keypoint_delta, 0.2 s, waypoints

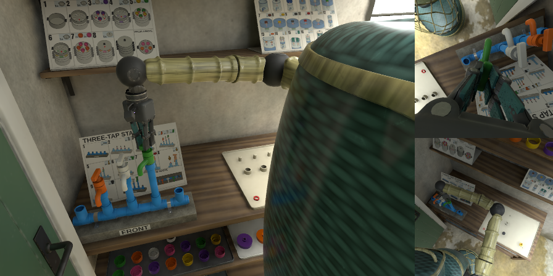R -220 375 666, 0 100 0, -91 0 40, 14. Base. Camera 722, -2 48 88, 100 4 0

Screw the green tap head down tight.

R499508501488500503514501493 B500500500
